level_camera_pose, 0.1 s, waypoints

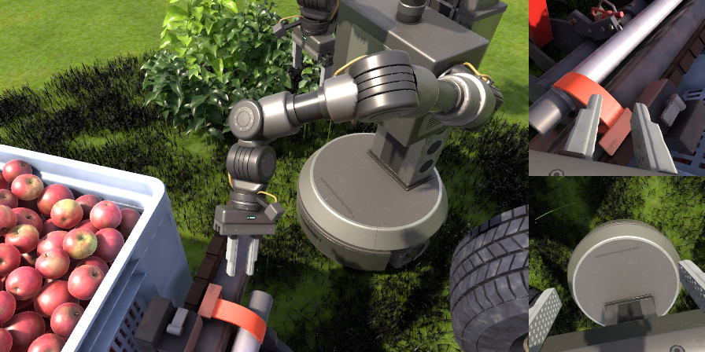R 110 596 872, 0 100 0, -49 0 87, 110. L -53 711 390, -12 73 -67, -90 -37 -25, 28. Camera 1384, -1 75 66, 100 1 0
R527649468500600500451500587110 L487678348488573433410463475028

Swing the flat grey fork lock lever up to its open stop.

R528649468 L476682345481560422403476505028
